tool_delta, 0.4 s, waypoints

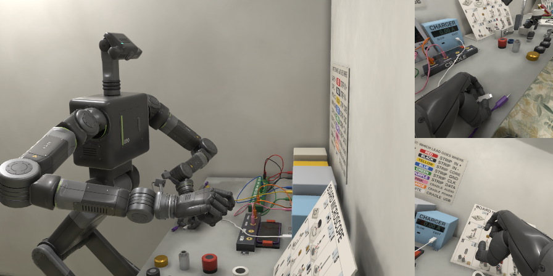R 31 402 914, 75 65 16, 66 -71 -25, 15, tips 17 26 106, 17 68 108, 7 44 74, -10 40 66, -21 39 59. L -105 594 1243, -28 87 -40, -80 1 60, 2, tips 19 -34 106, 19 -57 107, 6 -44 67, -10 -40 60, -21 -40 55. Base. Camera 1339, -1 21 98, 100 5 0

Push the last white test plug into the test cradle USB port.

R499500501500500500500i499500499m500500500l500500500 L508500485499499500498t501484492i503516491m500500497r500500497l500500498
